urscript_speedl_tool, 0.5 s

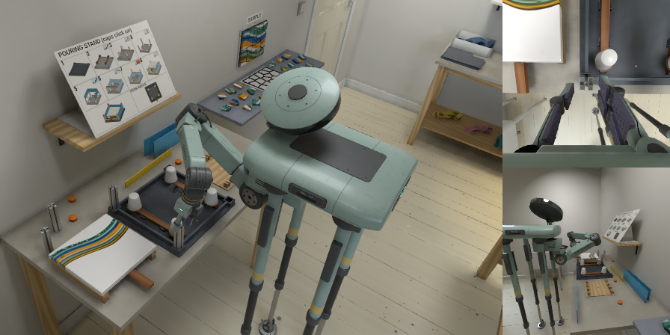R -115 1107 1055, -21 97 13, 54 0 84, 42. Base. Camera 2085, 7 62 78, 99 -11 0

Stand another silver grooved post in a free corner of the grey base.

speedl(in_tool([0.108, -0.017, -0.018, -0.03, 0.10, 0.04]), a=5)
rq_move(167)
set_base([0.000, 0.000, 0.000])
